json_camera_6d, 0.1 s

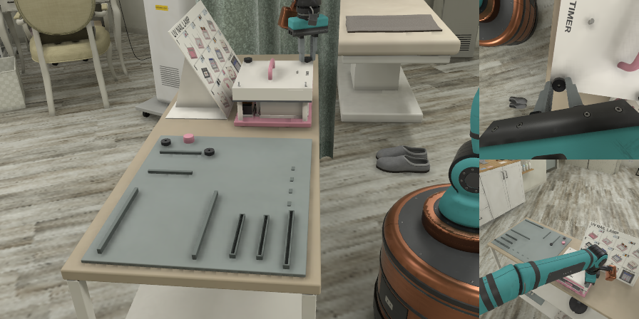R 208 -316 1525, 5 87 48, -96 17 -21, 25. Camera 610, -5 -87 -48
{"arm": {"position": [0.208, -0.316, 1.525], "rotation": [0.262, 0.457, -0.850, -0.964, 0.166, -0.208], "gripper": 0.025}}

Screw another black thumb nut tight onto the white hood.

{"arm": {"position": [0.208, -0.317, 1.525], "rotation": [-0.263, 0.479, -0.838, -0.964, -0.088, 0.252], "gripper": 0.000}}
